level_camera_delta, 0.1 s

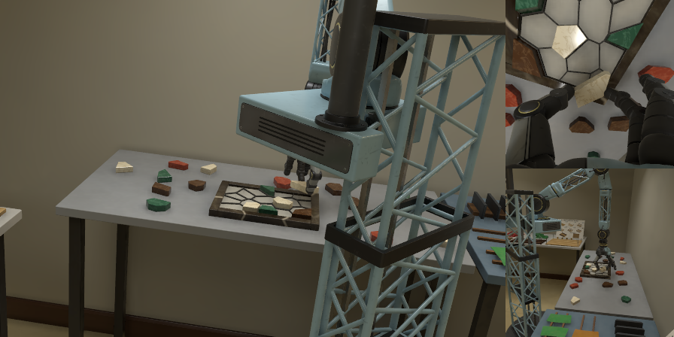R 229 601 1665, -1 100 4, -25 -4 97, 53, tips 0 -40 176, 30 94 176, 0 36 178, -30 95 177. Base. Camera 681, 3 33 94, 99 -11 0

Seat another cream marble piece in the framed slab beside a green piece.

R437502511500510500485t500508498i500500500m500488497r500500500 B500500500
